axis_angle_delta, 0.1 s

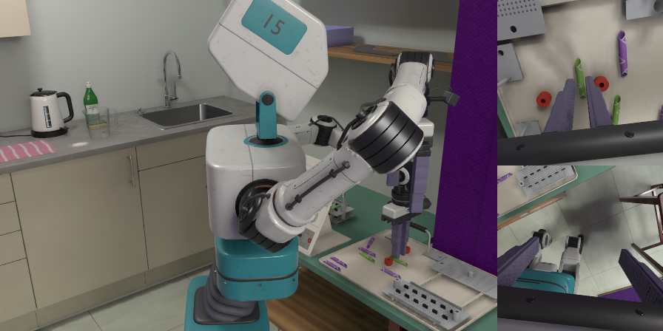R 342 -147 406, 0 0 -100, 0 -100 0, 128. L 493 237 40, 0 0 -100, -85 -53 0, 18. Base. Camera -27 -1095 821, 5 94 -34, 100 -6 -2

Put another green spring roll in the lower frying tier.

right position: 0.0 0.0 0.0
left position: 0.0 0.1 -1.7; rotation: -0.39 -0.91 0.11 0.1
base: 0.0 0.0 0.0
